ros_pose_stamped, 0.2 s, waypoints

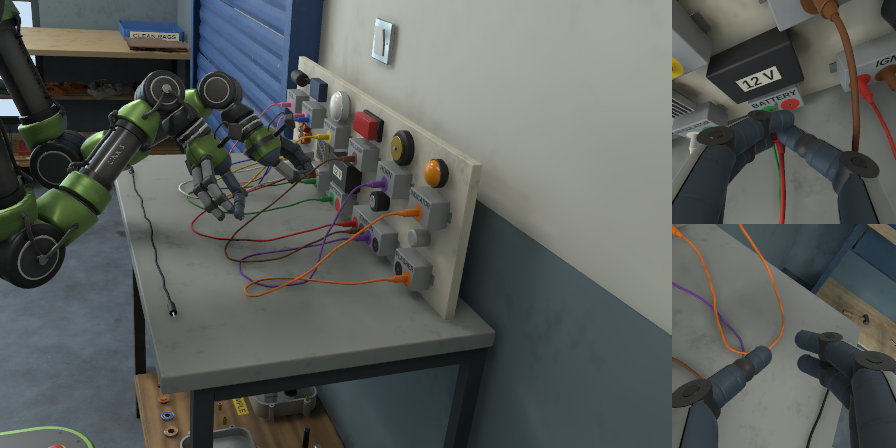R 471 -141 131, 20 -78 -59, -77 -50 40, 20, tips 0 -19 145, 12 18 146, -12 18 146. L 673 66 118, 82 9 -57, -19 -90 -40, 0, tips 0 3 142, 12 -1 144, -12 -14 148. Base. Camera 229 -1190 580, 35 85 -39, 93 -34 9
right_pose: {position: {x: 0.4712, y: -0.1410, z: 0.1313}, orientation: {x: 0.821, y: -0.346, z: 0.275, w: 0.362}}
right_gripper: {position: 0.0198}
right_thumb: {thumb_x: 0.0000, thumb_y: -0.0189, thumb_z: 0.1450}
right_index: {index_x: 0.0115, index_y: 0.0176, index_z: 0.1463}
right_middle: {middle_x: -0.0115, middle_y: 0.0183, middle_z: 0.1465}
left_pose: {position: {x: 0.6726, y: 0.0660, z: 0.1179}, orientation: {x: -0.866, y: 0.180, z: -0.444, w: 0.141}}
left_gripper: {position: 0.0000}
left_thumb: {thumb_x: 0.0000, thumb_y: 0.0029, thumb_z: 0.1417}
left_index: {index_x: 0.0115, index_y: -0.0006, index_z: 0.1435}
left_middle: {middle_x: -0.0115, middle_y: -0.0136, middle_z: 0.1476}
base: {forward: 0.0000, left: 0.0000, turn_left: 0.000}

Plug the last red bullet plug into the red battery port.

right_pose: {position: {x: 0.4180, y: -0.1796, z: 0.0999}, orientation: {x: 0.763, y: -0.452, z: 0.230, w: 0.401}}
right_thumb: {thumb_x: 0.0000, thumb_y: -0.0183, thumb_z: 0.1450}
right_index: {index_x: 0.0115, index_y: 0.0171, index_z: 0.1464}
right_middle: {middle_x: -0.0115, middle_y: 0.0180, middle_z: 0.1464}
left_pose: {position: {x: 0.6876, y: 0.0666, z: 0.0791}, orientation: {x: -0.866, y: 0.180, z: -0.445, w: 0.141}}
left_thumb: {thumb_x: 0.0000, thumb_y: -0.0080, thumb_z: 0.1358}
left_index: {index_x: 0.0115, index_y: 0.0046, index_z: 0.1407}
left_middle: {middle_x: -0.0115, middle_y: 0.0026, middle_z: 0.1412}
base: {forward: -0.0001, left: 0.0000, turn_left: 0.000}
